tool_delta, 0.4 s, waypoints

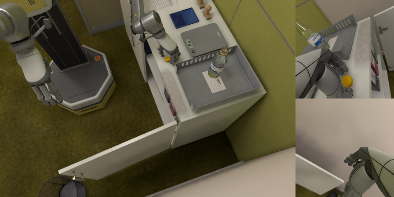R -343 676 327, 0 100 0, 32 0 -95, 104, tips 9 -10 133, 25 112 135, 7 113 135, -11 113 131. L 61 1045 649, 0 100 0, -82 -1 58, 44, tips 14 -21 134, 25 -80 135, 6 -81 135, -11 -82 131. Camera 1867, -4 93 37, 100 4 0

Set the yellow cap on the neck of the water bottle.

R500500500500500500500 L499500509500500500501t500501500i500501500m500500500r500500500
